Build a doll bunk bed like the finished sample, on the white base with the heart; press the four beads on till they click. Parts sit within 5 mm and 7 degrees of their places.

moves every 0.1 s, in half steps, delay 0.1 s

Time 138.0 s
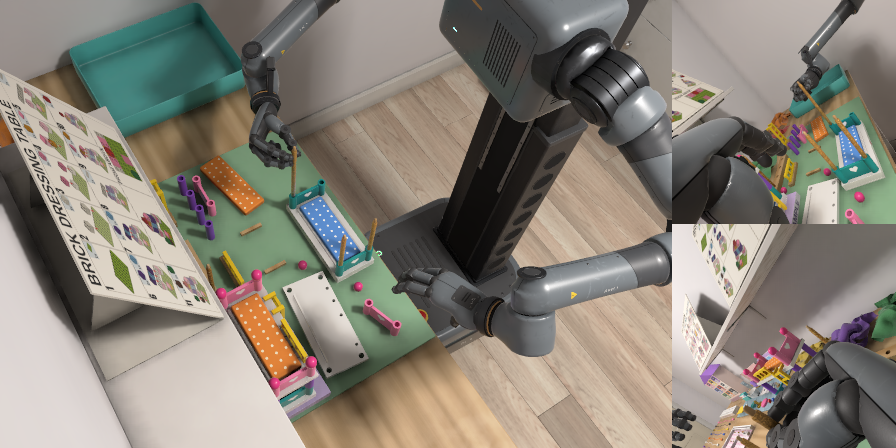C560 R496799462573502432432508427003t516535624i524554625m506556624r486543556e531764573 L562790380473594521574534442096t517513622i529394623m506393625r482393621e669747394

R500508500
R500510500t504518494i499486494
R500510500
R500510500
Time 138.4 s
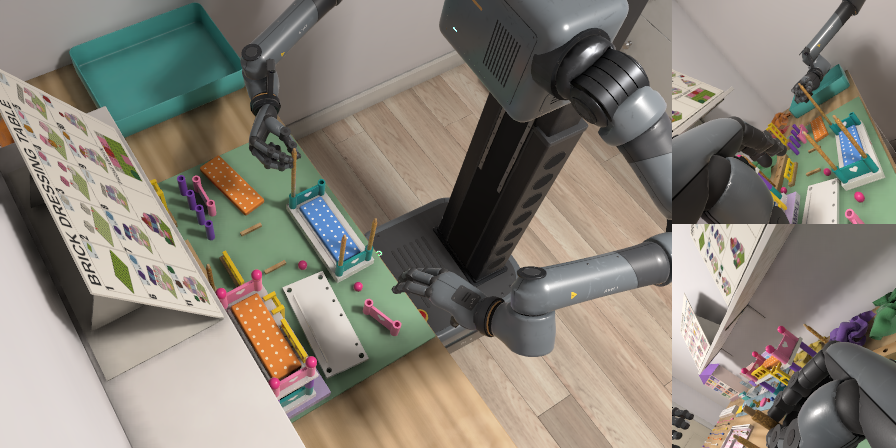C560 R496801462573502432432508427004t516535624i524554625m506556624r486543556e532765572 L562790380473594521574534442096t517513622i529394623m506393625r482393621e669747394

R500512500
R502512500
R502510500
R500510500
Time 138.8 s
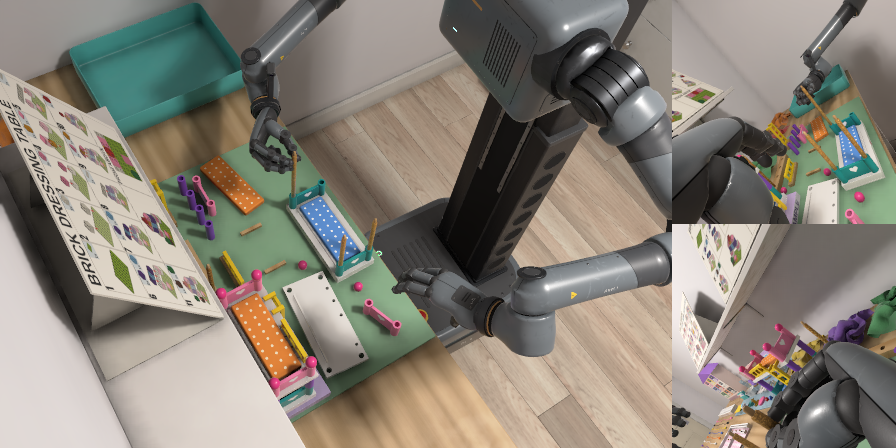C560 R496803462573502432432508427004t516535624i524554625m506556624r486543556e532766571 L562790380473594521574534442096t517513622i529394623m506393625r482393621e669747394

R500512500
R500512500
R500512500
R500512498
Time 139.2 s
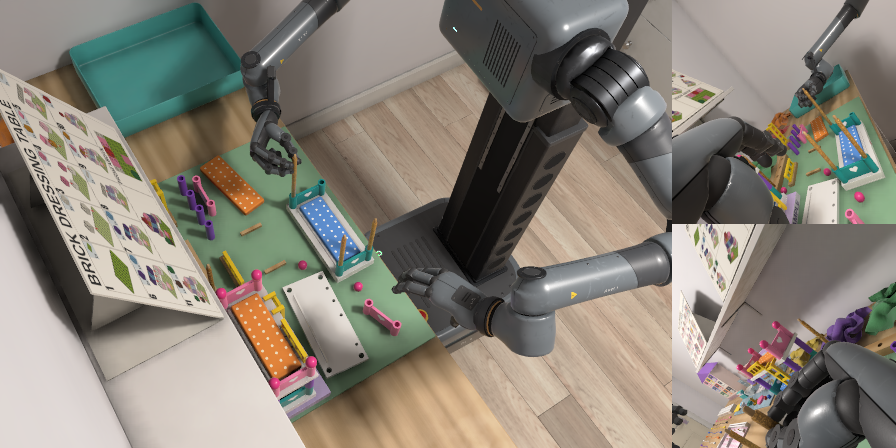C560 R496806462573502432432508427004t516534624i524554625m506556624r486543556e532767570 L562790380473594521574534442096t517513622i529394623m506393625r482393621e669747394

R500510498
R500510500
R500508502
R500506500
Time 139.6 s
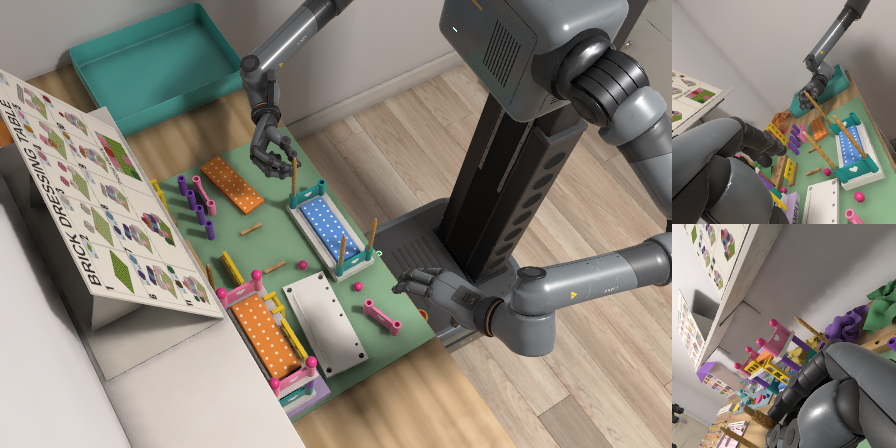C560 R496808461573502432432508427004t516534624i524554625m506555624r486543556e533768568 L562790380473594521574534442096t517513622i529394623m506393625r482393621e669747394

R500502500
hold
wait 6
R500502500
R500504500
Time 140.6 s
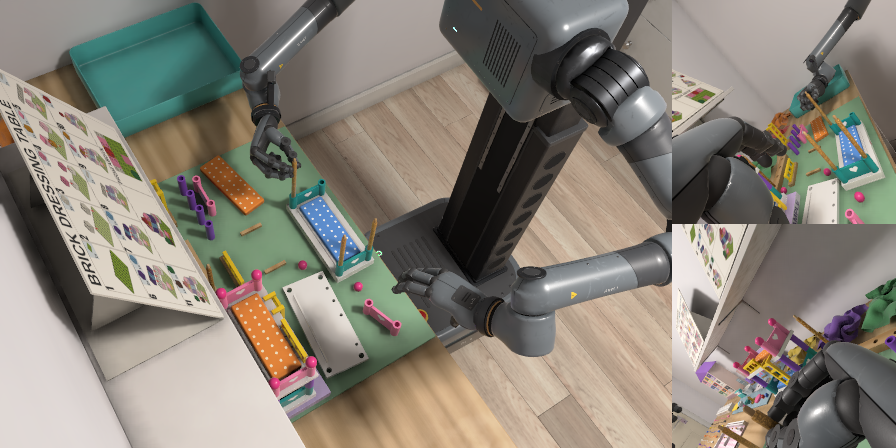C560 R496809462573502432432508427004t516534624i524554625m506555624r486543556e533768568 L562790380473594521574534442096t517513622i529394623m506393625r482393621e669747394

R502506500i499486494m500494498
R502506500
R500506500
R500506500
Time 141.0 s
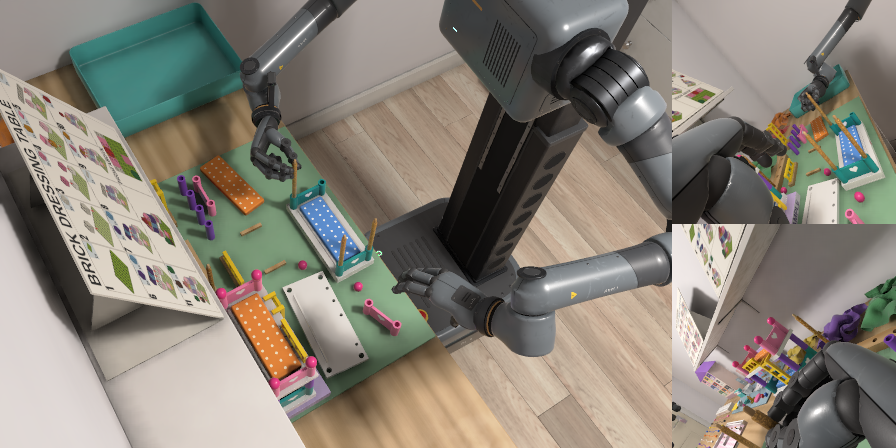C560 R496810461573502432432508427004t516534624i524554625m506556625r486543556e533769567 L562790380473594521574534442096t517513622i529394623m506393625r482393621e669747394

R500500500
hold
hold
hold
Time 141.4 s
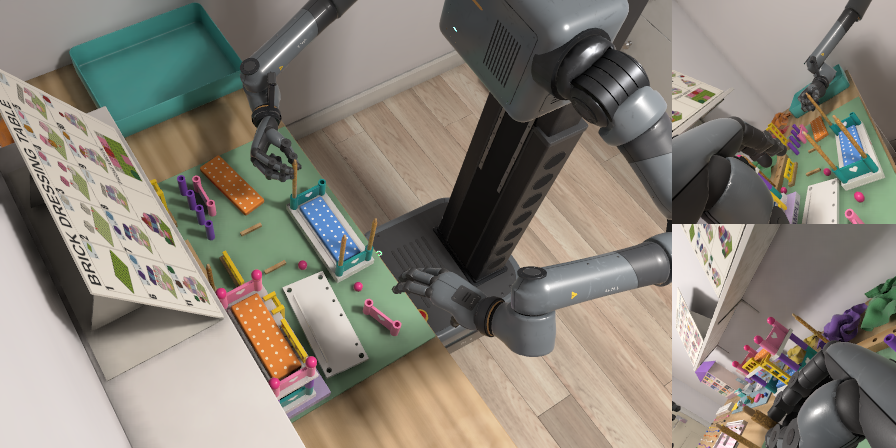C560 R496810461573502432432508427004t517534624i524554625m506556625r486543556e533769567 L562790380473594521574534442096t517513622i529394623m506393625r482393621e669747394

hold
hold
R500494500
R500490500
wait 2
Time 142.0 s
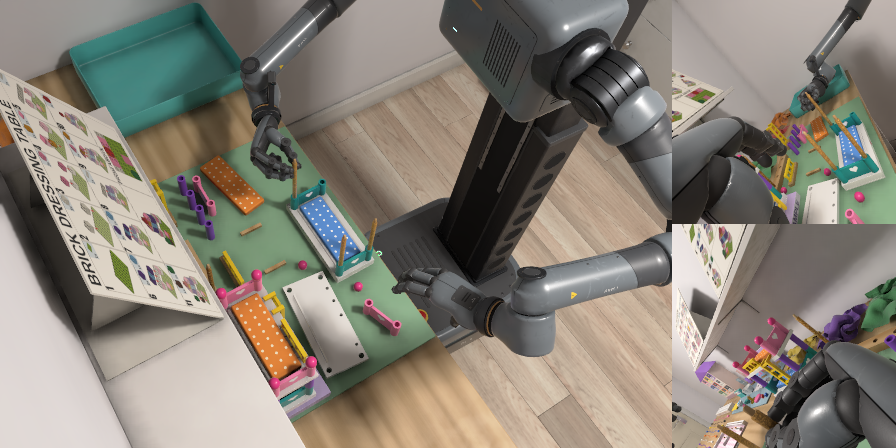C560 R496809461573502432432508427004t517534624i524554625m506555625r486543556e533768568 L562790380473594521574534442096t517513622i529394623m506393625r482393621e669747394

hold
R498498500498500502500
R498498502499500504500
hold
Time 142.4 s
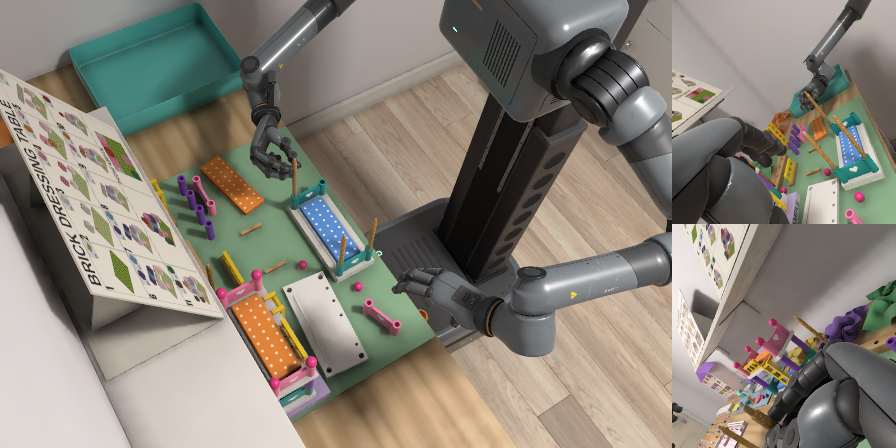C560 R496808462573503432432507427004t517534624i524554625m506555625r486543556e533768568 L562790380473594521574534442096t517513622i529394623m506393625r482393621e669747394

hold
R500500500
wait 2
R500500500502500502500
hold
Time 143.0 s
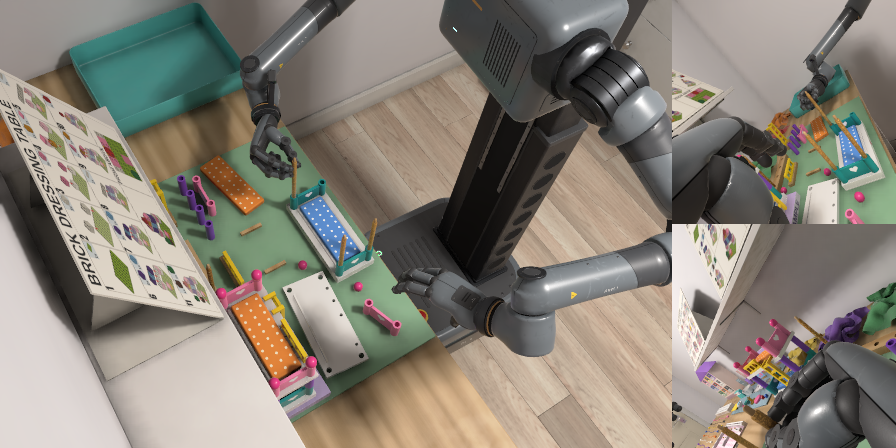C560 R496809462573504432432507427004t517534624i524554625m506555625r486543556e533768568 L562790380473594521574534442096t517513622i529394623m506393625r482393621e669747394

hold
hold
R500502500
R500506500
R500506500
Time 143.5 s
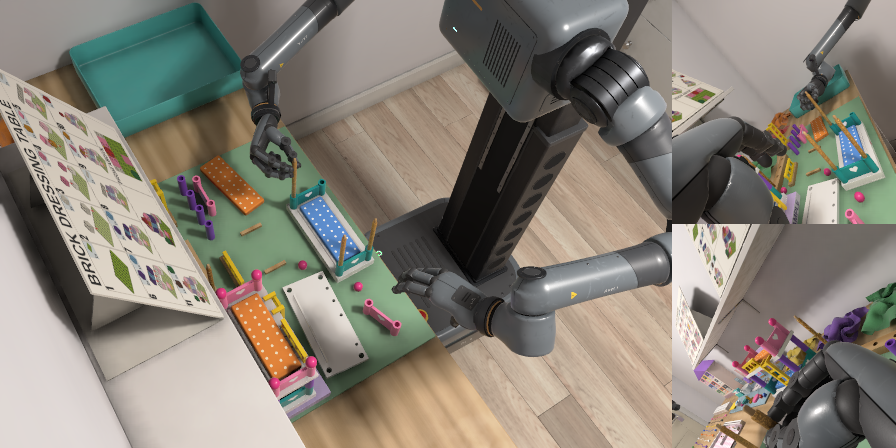C560 R496809462573504432432507427004t517534624i524554625m506555625r486543556e533768569 L562790380473594521574534442096t517513622i529394623m506393625r482393621e669747394

R500506500
R500504500
R500506500
R500508500
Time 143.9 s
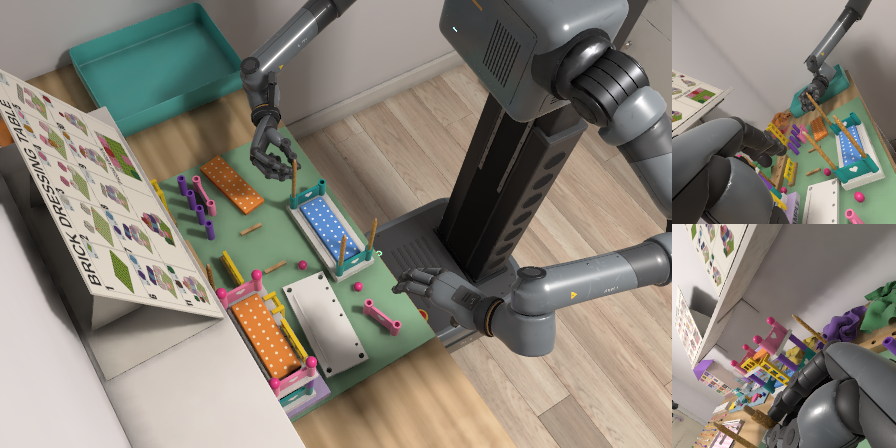C560 R496810462573504432432507427004t517534624i524554625m506555625r486543556e533769568 L562790380473594521574534442096t517513622i529394623m506393625r482393621e669747394

R500510500
R500510500
R500512500
R500512500
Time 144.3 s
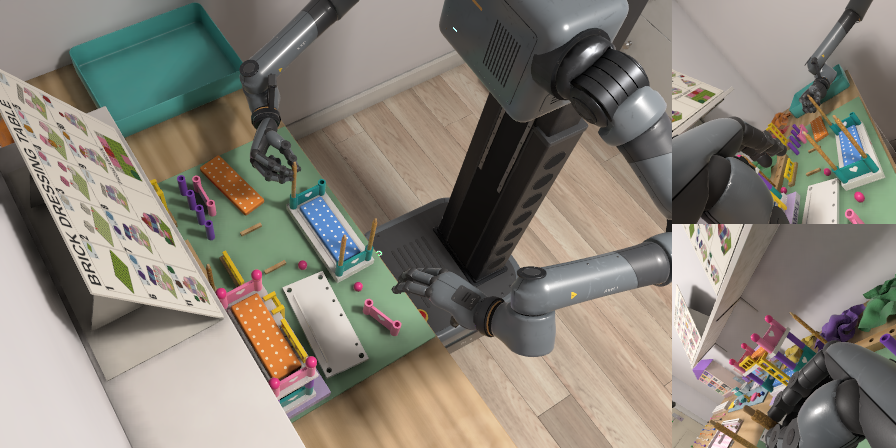C560 R496812462573504432432507427004t517534624i524554625m506555625r486543556e533769567 L562790380473594521574534442096t517513622i529394623m506393625r482393621e669747394

R500510500
R500506500
hold
R500500500
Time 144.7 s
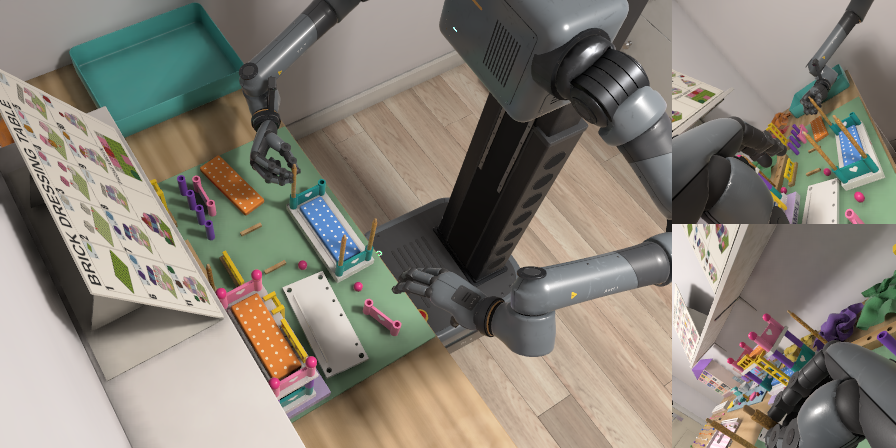C560 R496814461573504432432506427004t517534624i524554625m506555625r486543556e533770565 L562790380473594521574534442096t517513622i529394623m506393625r482393621e669747394

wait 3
Rt502518494i499485494m500494497
hold
Rt502515495i499487495m500495497
Rt501507498i500495498m500498499
Rt501500500i500501500m500501500
Rt500499500i500502500
R500500502t500499500i500502500m500502500
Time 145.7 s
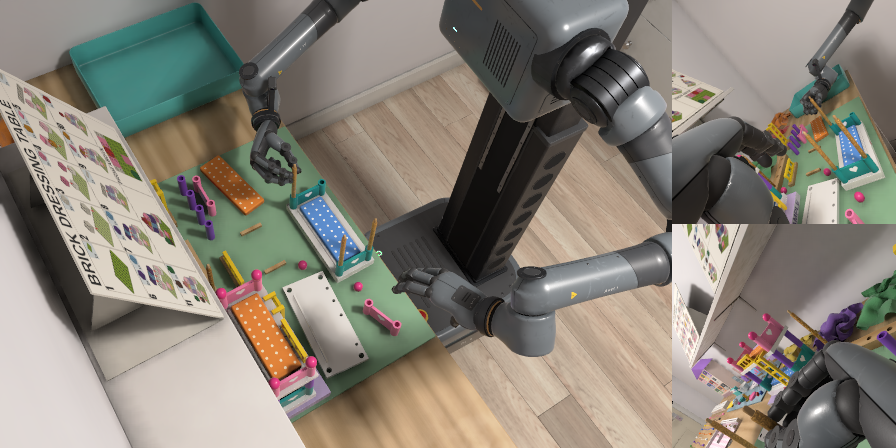C560 R496814461573504432432507427007t517532624i524556625m506557625r486543556e533770565 L562790380473594521574534442096t517513622i529394623m506393625r482393621e669747394

Rt500498500i500502500m500503500
Rt500496500i500504500m500505500r500500501
Rt500492499i501512499m500510500r500499505
Rm500509500
Rt500497500r500499505
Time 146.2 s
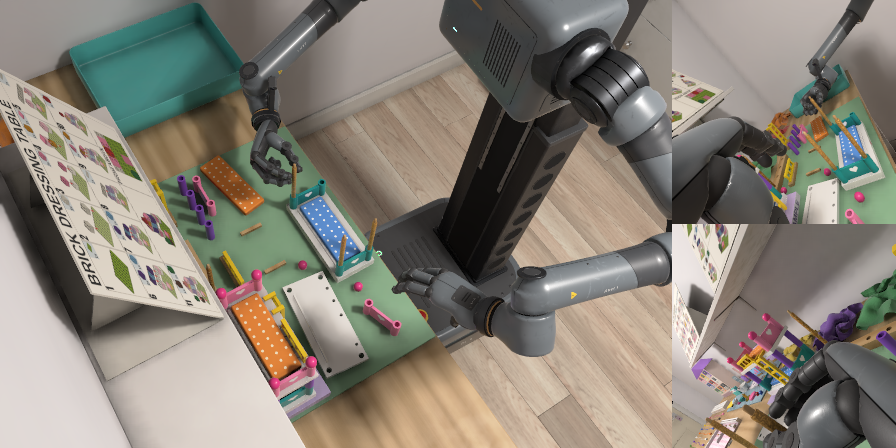C560 R496814462573504432432507427016t517528624i525560625m506562625r486543558e533770566 L562790380473594521574534442096t517513622i529394623m506393625r482393621e669747394

Rr500499505
hold
Rr500499504
hold
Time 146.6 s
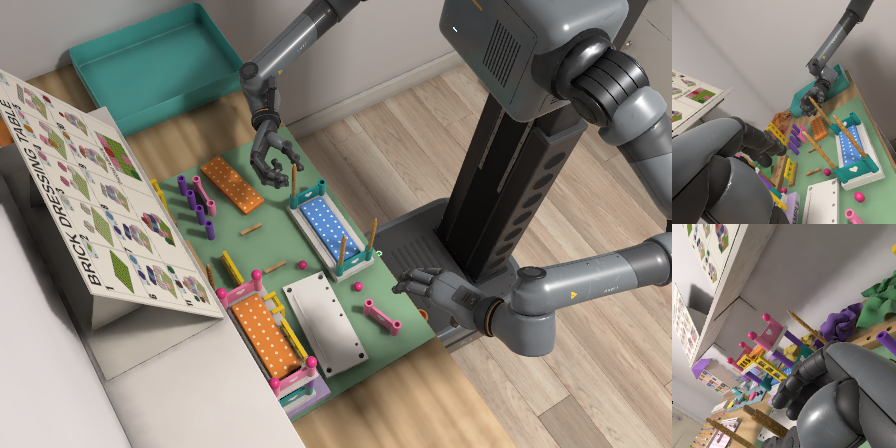C560 R496814462573504432432507427027t516525624i525568624m506568625r487541564e533770566 L562790380473594521574534442096t517513622i529394623m506393625r482393621e669747394

hold
R488500511
R476498523500500502500
R471494530504496509500
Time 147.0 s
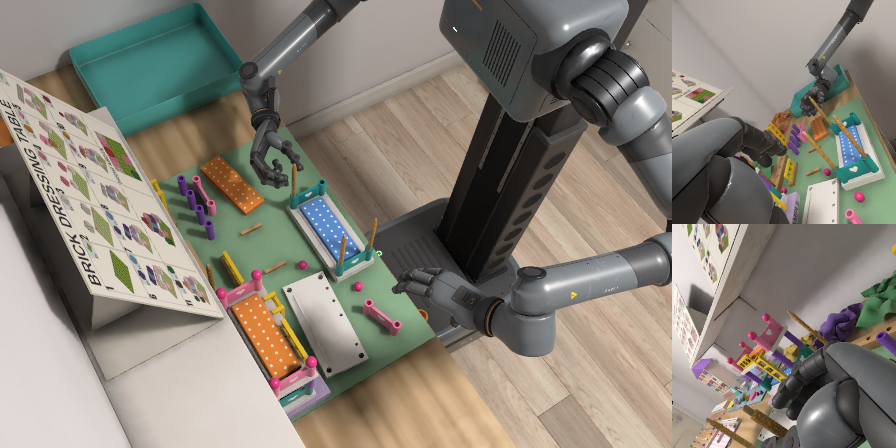C560 R494814463573504432432507427026t516525624i525568624m506568625r487541567e533770566 L562790380473594521574534442096t517513622i529394623m506393625r482393621e669747394

R474490532509490516500
R478484531513488522500
R483480530514486528500
R488478531512484530500
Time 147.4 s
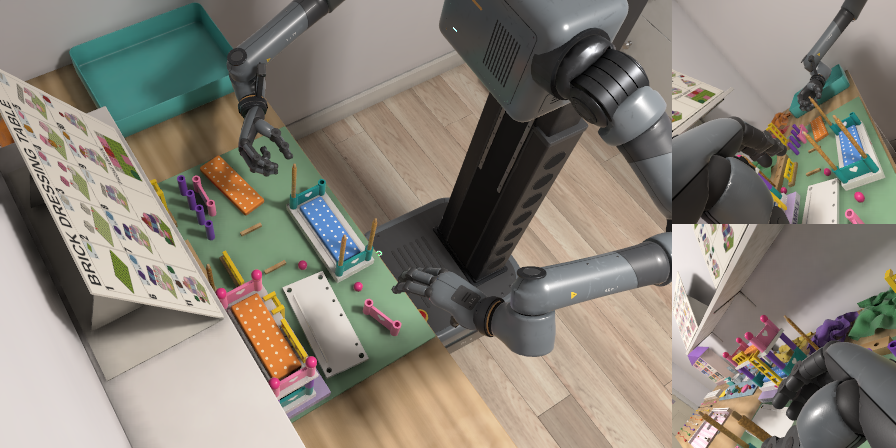C560 R489812469576516437435504424026t516525624i525568624m506568625r487541567e529766568 L562790380473594521574534442096t517513622i529394623m506393625r482393621e669747394

R488476531512484530500
R490476531510484531500
R490478531508484531500
R490478531509484533500e487464525
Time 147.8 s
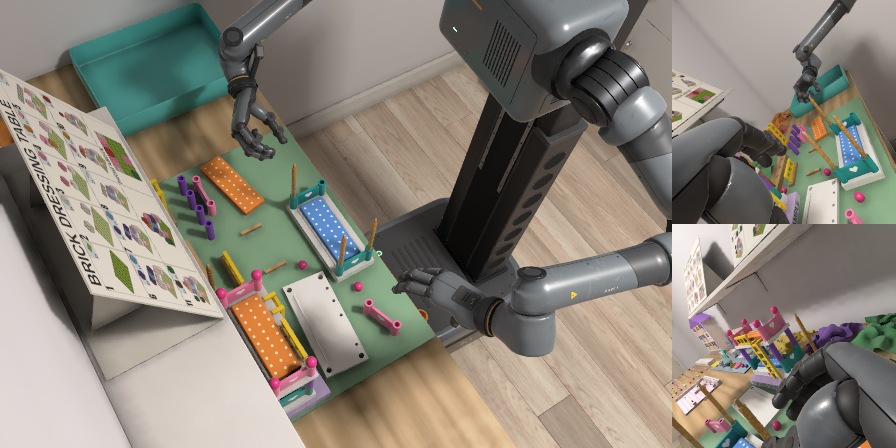C560 R486808477576541450446496416026t516525624i525568624m506568625r487541567e525757575 L562790380473594521574534442096t517513622i529394623m506393625r482393621e669747394

R492476532509484533500e489462527
R494476532506484531500e493466524
R494478532504484532500
R494478532502484532500
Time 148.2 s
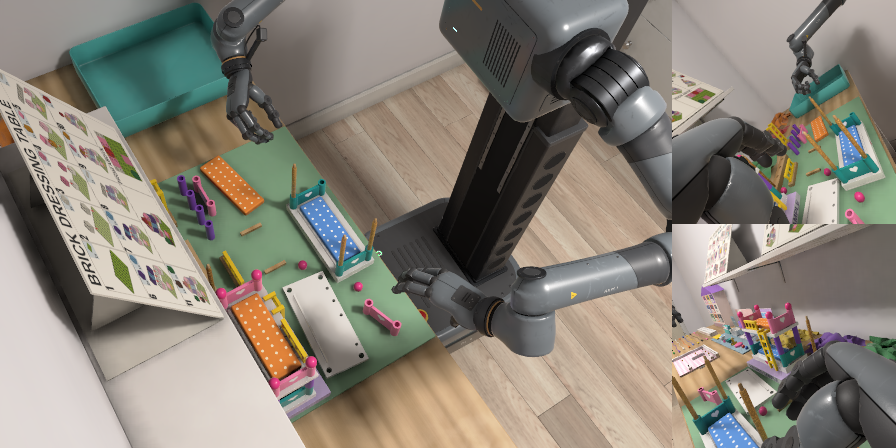C560 R485804484570559460457490410026t516525624i525568624m506568625r487541567e524751580 L562790380473594521574534442096t517513622i529394623m506393625r482393621e669747394

R492478532502484532500
R494480532502484532500
R494480534500484533500
R496480533498484533500
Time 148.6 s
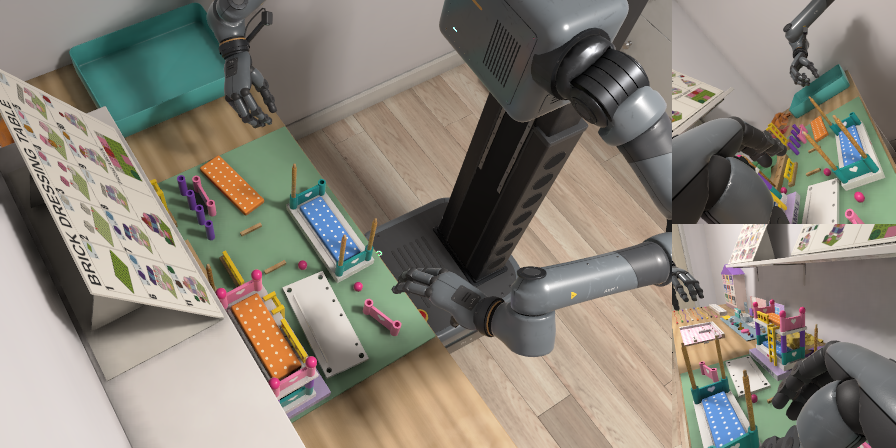C560 R482800492555578469473482405026t516525624i525568624m506568625r487541567e525744586 L562790380473594521574534442096t517513622i529394623m506393625r482393621e669747394

R496480533496484533500
R494480534496484531500
R495482536496484531500
R495484536494484532500
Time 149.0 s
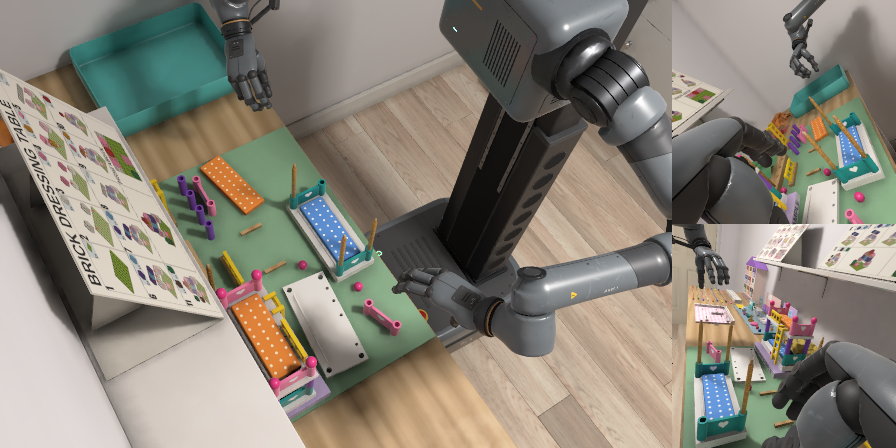C560 R481796498540588472487475404026t516525624i525568624m506568625r487541567e528741590 L562790380473594521574534442096t517513622i529394623m506393625r482393621e669747394

R495484536492484532500e523482522
R495484536490484531500e522484520
R497488535490484531500
R496496533489486529500
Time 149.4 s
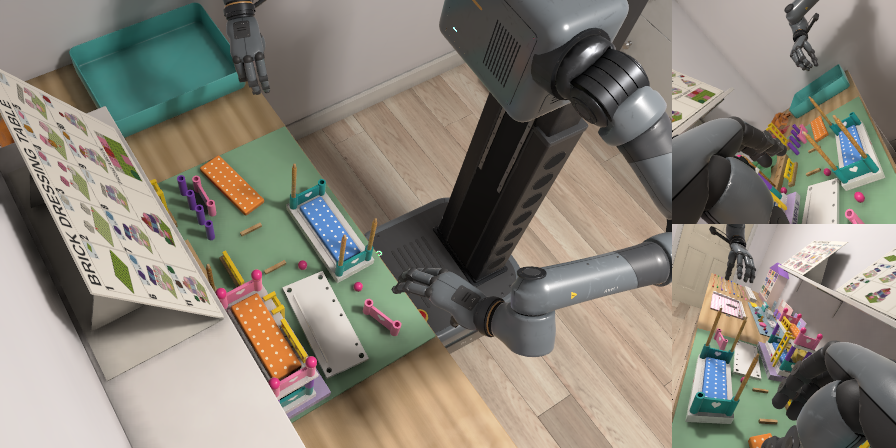C560 R479792507518594470508468406026t516525624i525568624m506568625r487541567e534737596 L562790380473594521574534442096t517513622i529394623m506393625r482393621e669747394

R498502529491488524500
R499504516494492513500
hold
hold
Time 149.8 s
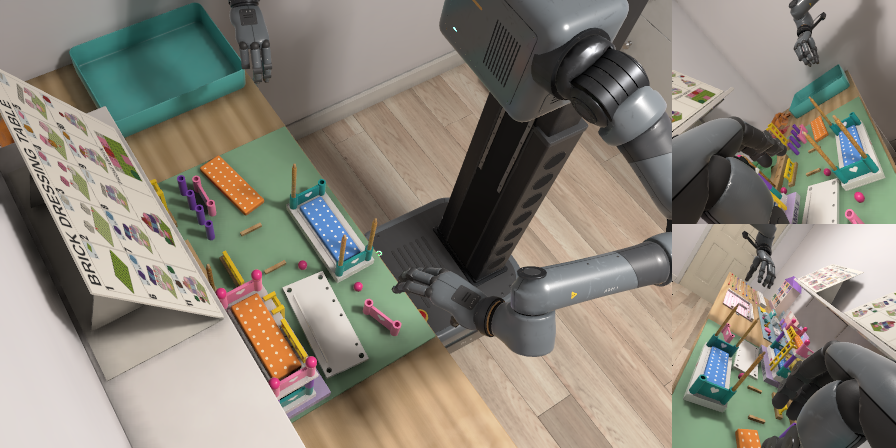C560 R478792512507594466520465408026t516525624i525568624m506568625r487541567e538738597 L562790380473594521574534442096t517513622i529394623m506393625r482393621e669747394

R498500500
hold
R500504500 L500504500
R500518500e500516500 L500516500e500516500
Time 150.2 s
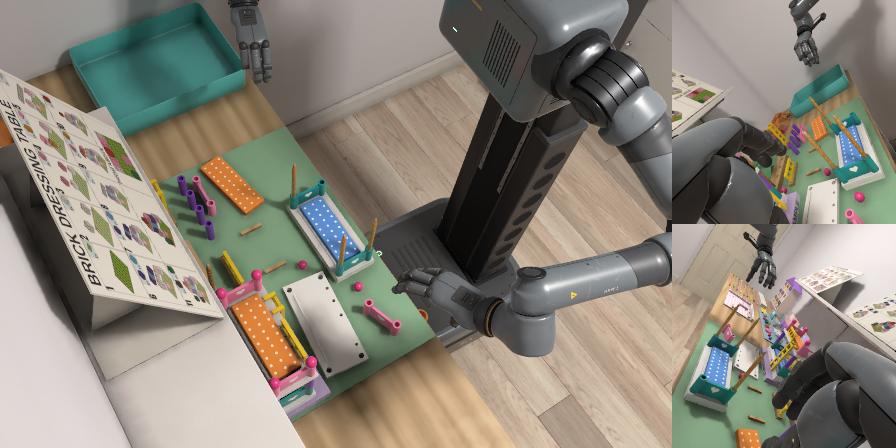C560 R478793512507594466520465408026t516525624i525568624m506568625r487541567e538738597 L562790380473594521574534442096t517513622i529394623m506393625r482393621e669747394

R500534500e500534500 L500534500e500534500
R500546500e500544500 L500548500e500546502
R500550500e500546498 L500550500e500546502
R500548500e500544498 L500546500e500544500
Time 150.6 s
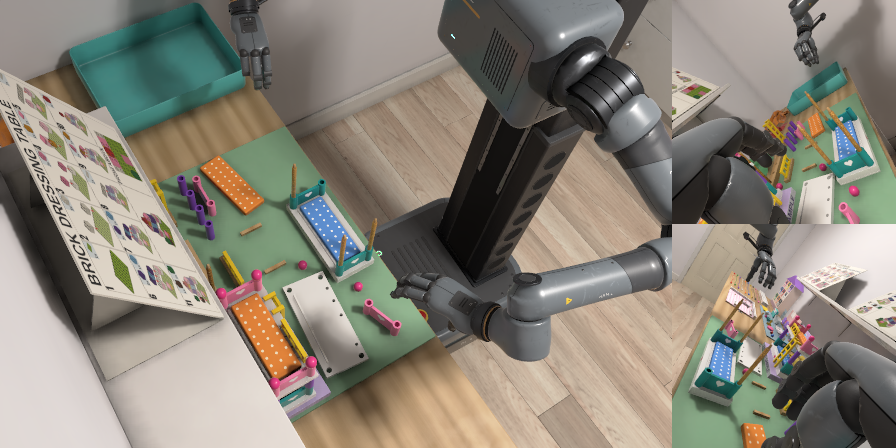C560 R478799512507594466520465408026t516525624i525568624m506568625r487541567e538744597 L562797380473594521574534442096t517513622i529394623m506393625r482393621e669753394

R500542500e500542500 L500542500e500542500
R500536500e500540502 L500536500e500540500
R502524500e500532502 L500524500e502534498
hold
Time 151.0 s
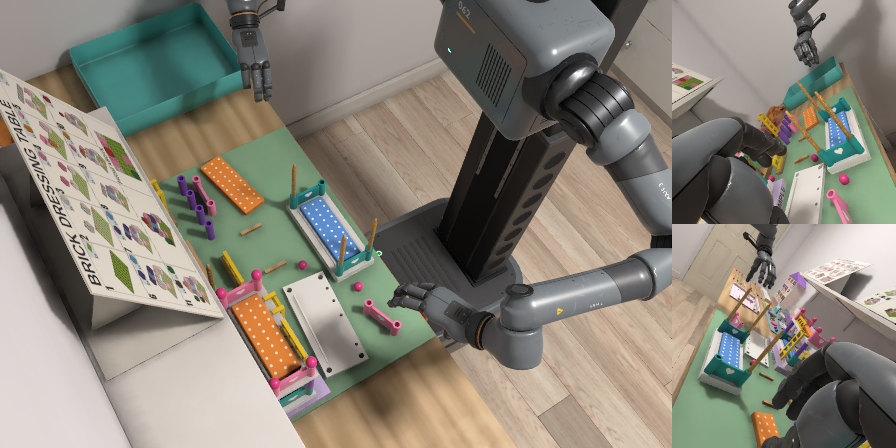C560 R478810512507594466520465408026t516525624i525568624m506568625r487541567e538755597 L562807380473594521574534442096t517513622i529394623m506393625r482393621e669764394

R500500500
hold
hold
hold
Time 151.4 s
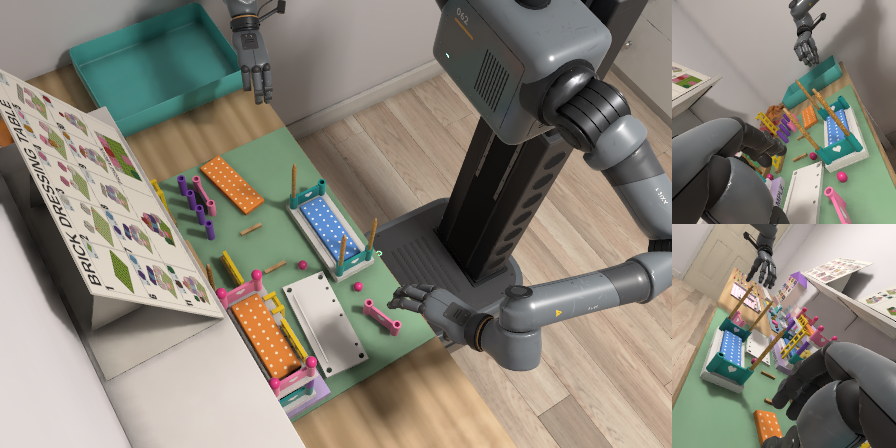C560 R478810512507594466520465408026t516525624i525568624m506568625r487541567e538755597 L562807380473594521574534442096t517513622i529394623m506393625r482393621e669764394

R495494487503506493500t500499500i500501501m500501500 L500480500
R492488469506512487500i500501501 L498458500
R489488453506516480500i500501500 L498444498
R484490442507520474500 L496440499502502500500
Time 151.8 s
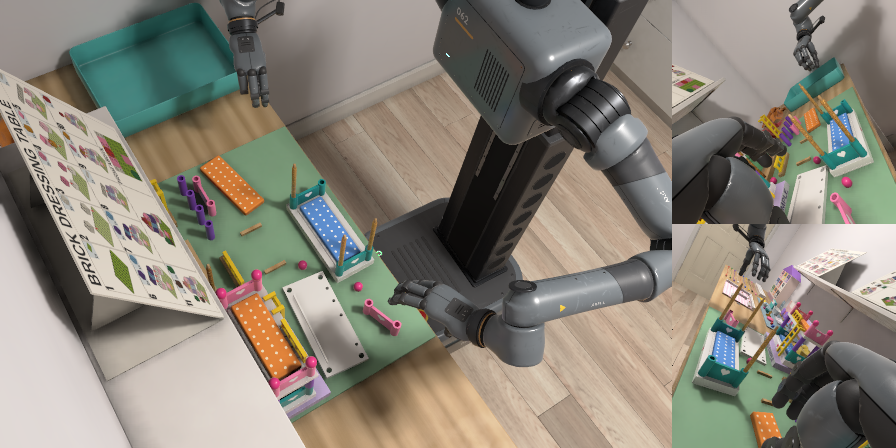C560 R477808506514594468510467406028t516524624i526569625m506569625r487541567e534755595 L562800380473594521574534442096t517513622i529394623m506393625r482393621e669763393

R482494438507522472500 L496450499
R481498436505522473500 L496468499
R483500436502522471500 L498486498
R483500436502524471500 L500496500
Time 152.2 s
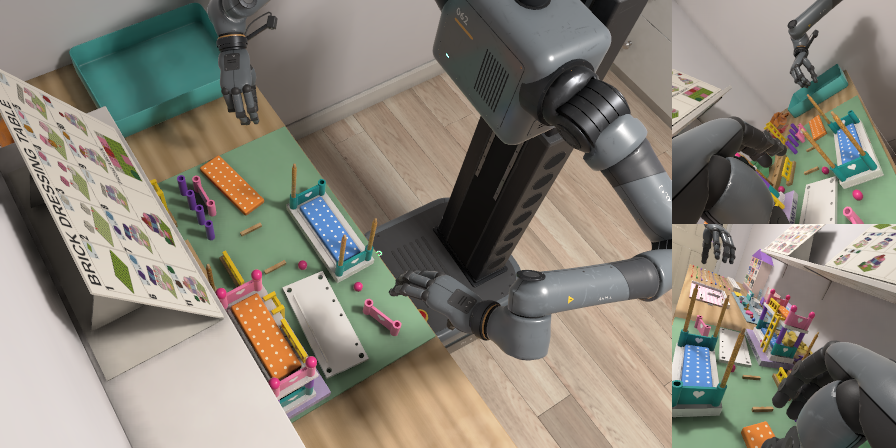C560 R474807494527591469490471405028t516524624i526570625m506569625r487541567e527756590 L561792380474594522574534442096t517513622i529394623m506393625r482393621e668761391

R483500436500524471500
R484502438498524472500
R484502438497522472500e473516465
R484504438497522472500
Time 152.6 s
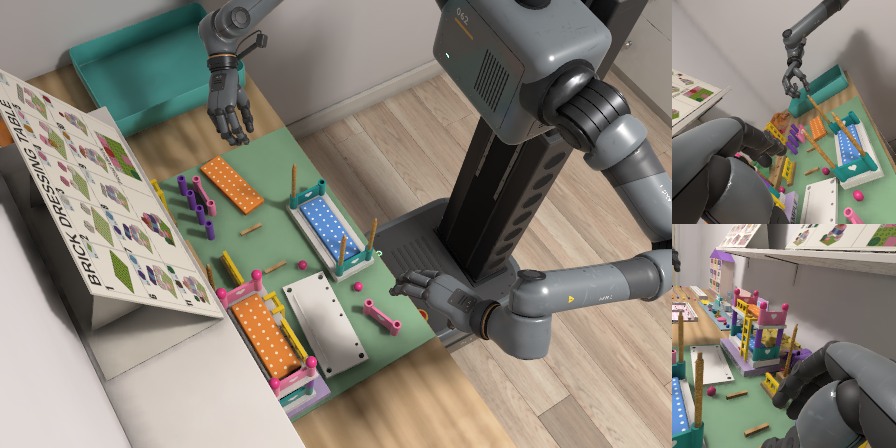C560 R471808480541584464468476408028t516524624i526570625m506569625r487541567e520760582 L561792380474594522574534442096t517513622i529394623m506393625r482393621e668761391

R484504438495524473500
R484506440493524473500
R484506440491522473500
R484506440491522473500
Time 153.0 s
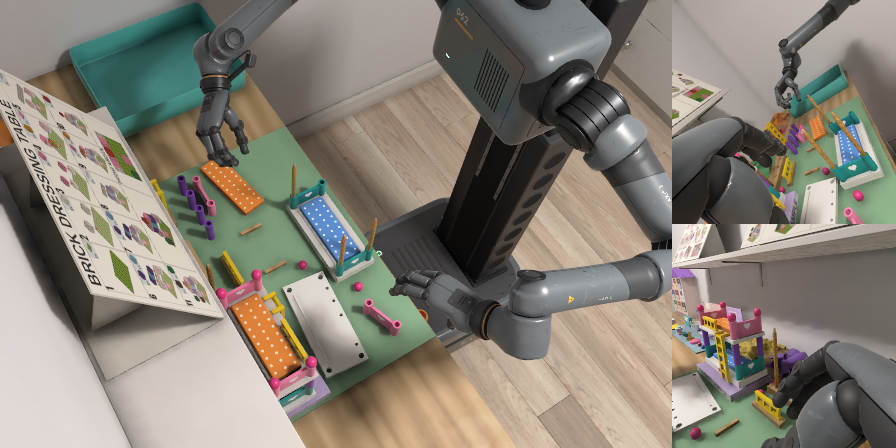C560 R467808466551572452448481416028t516524624i526570625m506569625r487541567e515765574 L561792380474594522574534442096t517513622i529394623m506393625r482393621e668761391

R486508440489524474500
R486508440487524474500
R486508440487522474500
R486508440485522476500
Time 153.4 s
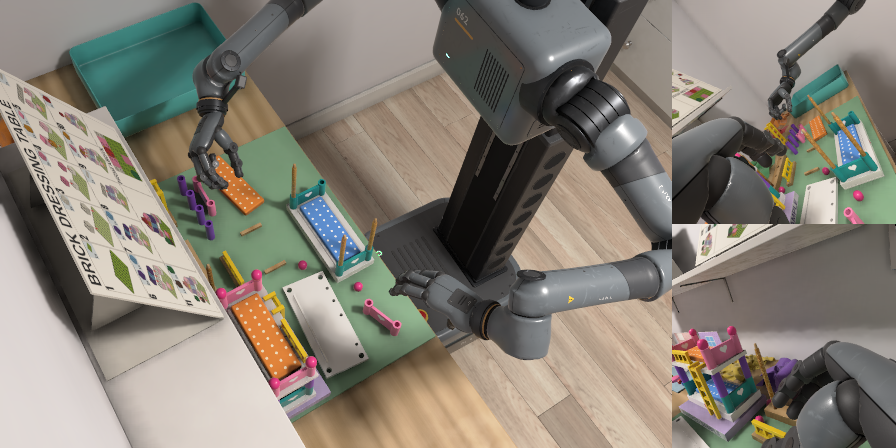C560 R464809452555556438432486428028t516524624i526570625m506569625r487541567e513771566 L561792380474594522574534442096t517513622i529394623m506393625r482393621e668761391

R488510439483524477500
R488512441483524477500
R486512442482524479500e506526456
R488512439480524480500
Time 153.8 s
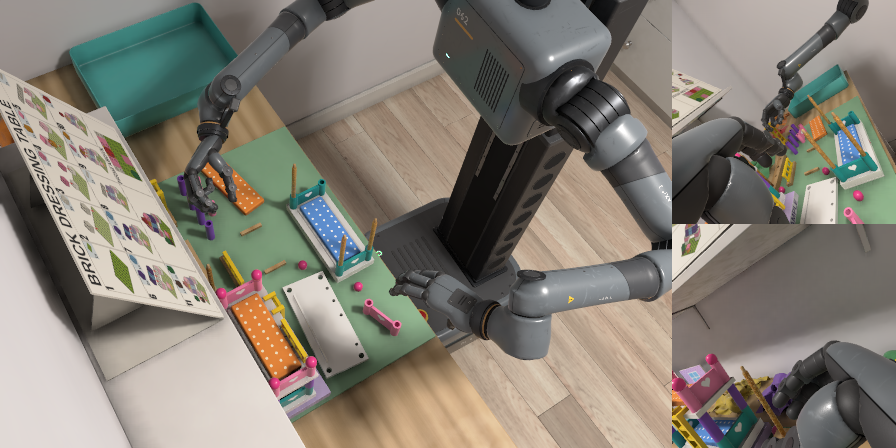C560 R461811437550536421418492444028t516524624i526570625m506569625r487541567e514778554 L561792380474594522574534442096t517513622i529394623m506393625r482393621e668761391

R488512439478522482500
R488514439478522482500
R488516439478524482500
R490516441476524484500
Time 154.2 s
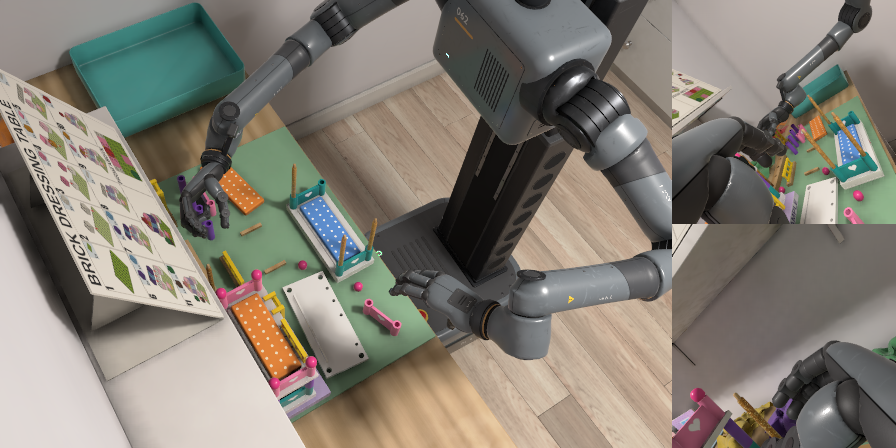C560 R457813423540515410409497459028t516524624i526570625m506569625r487541567e519786540 L561792380474594522574534442096t517513622i529394623m506393625r482393621e668761391

R493520453479520488500
R495522464484514491500
R498514480491508494500
hold
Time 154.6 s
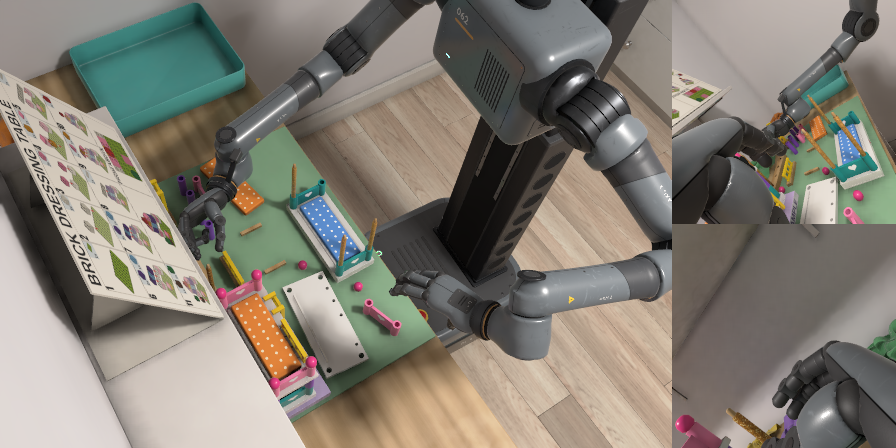C560 R456817415530501405405500470028t516524624i526570625m506569625r487541567e525791527 L561792380474594522574534442096t517513622i529394623m506393625r482393621e668761391

R498500502500502500500
hold
R502498498
R504494479
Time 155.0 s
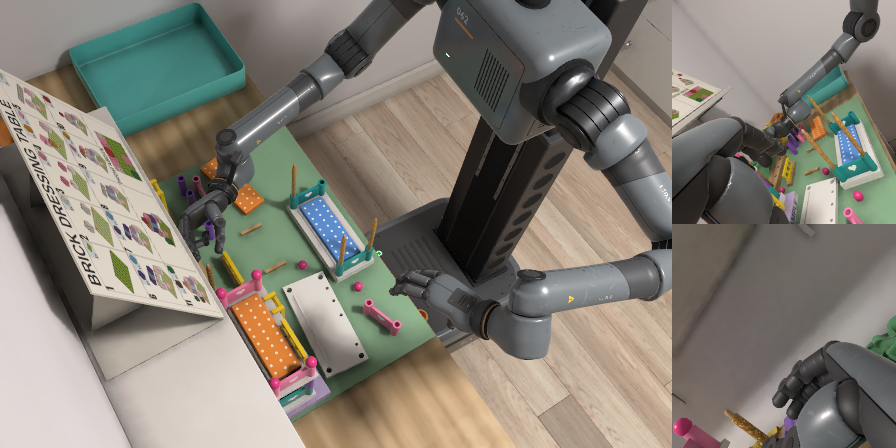C560 R456817415530501404404500470028t516524624i526570625m506569625r487541567e526791527 L561792380474594522574534442096t517513622i529394623m506393625r482393621e668761391

R505490462
R506490456
R508494460
R509496465
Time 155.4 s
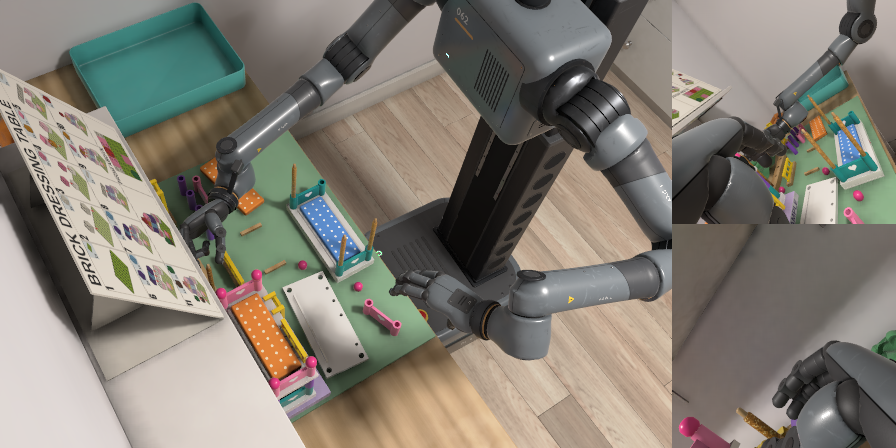C560 R457815406530501405405500470028t516524624i526570625m506569625r487541567e525790520 L561792380474594522574534442096t517513622i529394623m506393625r482393621e668761391

R507498474
R504500487
R501500496
hold
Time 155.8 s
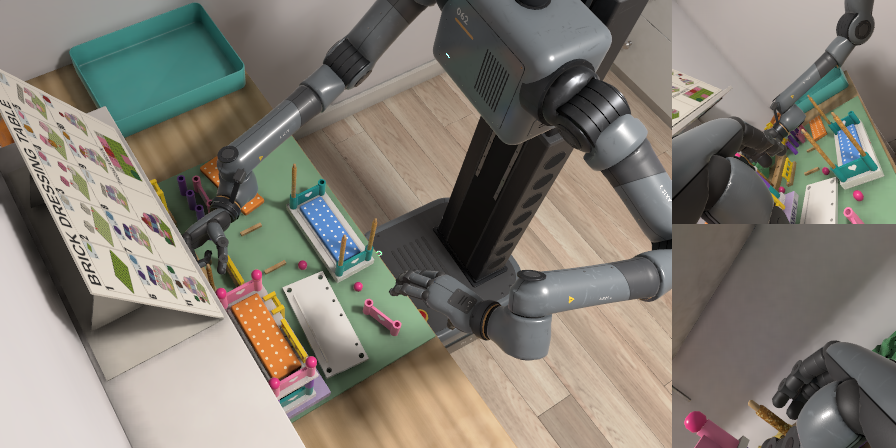C560 R458815403530501405405500470028t516524624i526570625m506569625r487541567e525789517 L561792380474594522574534442096t517513622i529394623m506393625r482393621e668761391

hold
Rt500504500i500497500m500496500
R500500502t500507500i500495500m500494500
Ri500495500
Rt500506500i500495500m500494500
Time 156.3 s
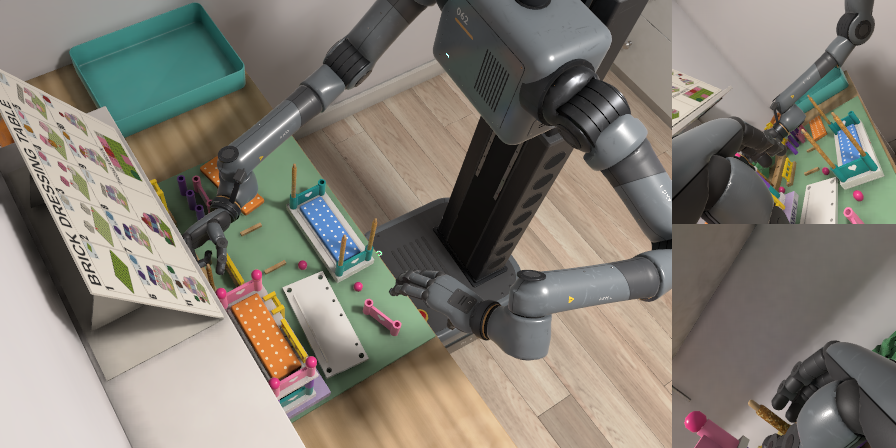C560 R458815403530501404404500470020t516529624i525566625m506565625r487541567e525789518 L561792380474594522574534442096t517513622i529394623m506393625r482393621e668761391

Rt500506500i500495500m500494500
R500500500t500506500i500495500m500494500
Rt500506500i499495500m500494500
Rt500501500i499494500m500499500
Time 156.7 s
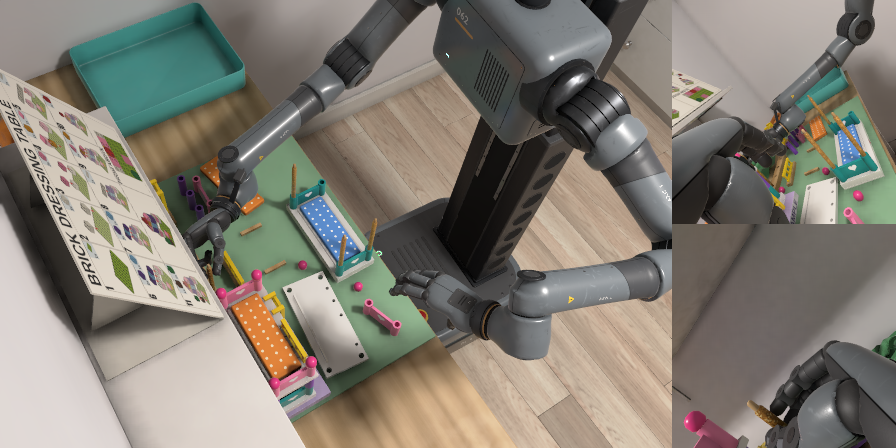C560 R458815403530501404404500470007t516535624i525560625m506559626r487541567e525789518 L561792380474594522574534442096t517513622i529394623m506393625r482393621e668761391

Ri499494500m500499499
Rt501506498i500498499m500496498
Rt501512497i500498499m500494498r500500499
Rt502516495i500496498m500493497r500500497
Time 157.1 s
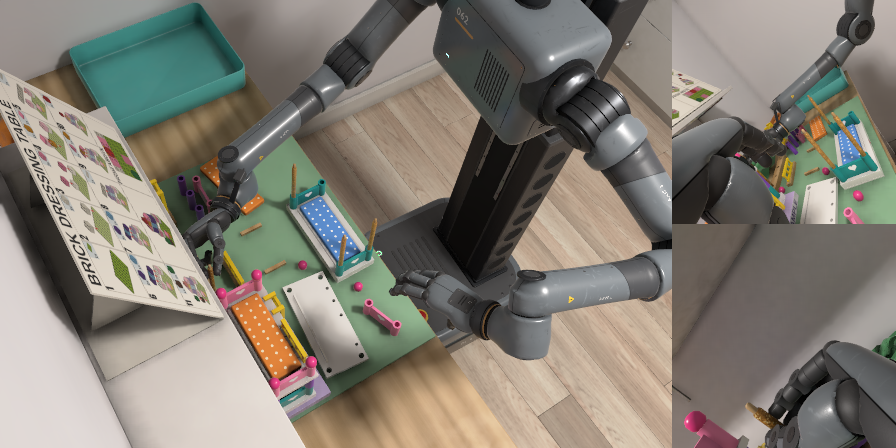C560 R458815403530501404404500470006t516535624i524557625m506557625r487541567e525789518 L561792380474594522574534442096t517513622i529394623m506393625r482393621e668761391

Rt502516495i500494498m500492497
Rr500500497
R500498500t502516495i499492497m500491496r500500497
R500490500t502520493i499491496m500489495r500500497
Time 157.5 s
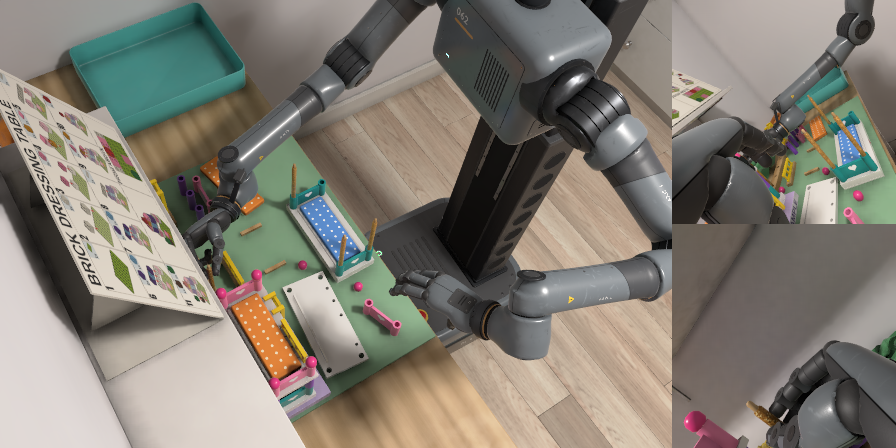C560 R458815403530501404404500470005t516537624i524558625m506558625r487541563e525789518 L561792380474594522574534442096t517513622i529394623m506393625r482393621e668761391

R500480500r500500497
R500470502r500500497e481494526
R500464502
R503462505500498500500r500501498
